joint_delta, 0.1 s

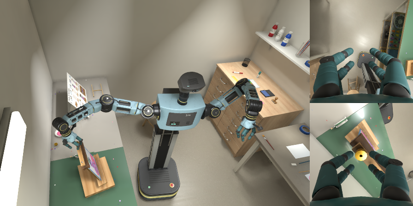R joints 52 107 -58 56 110 -102 -118, 213 -702 412, 0 22 -98, 33 92 21, 35, tips 19 -25 131, 19 26 131, -19 25 131, -19 -26 131. L joints 32 131 4 119 -46 87 -51, 339 336 612, 31 0 -95, 26 -96 9, 36, tips 19 26 131, 19 -26 131, -19 -26 131, -19 26 131. Torso joints 854. Base. Camera 998 -429 1589, -69 18 -70, 13 98 12

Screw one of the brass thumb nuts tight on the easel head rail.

R531495488498503473170501t500499500i500501500m500500500r500500500 L501500500500500500500501t500500500i500499500m500500500r500500500 B500500500
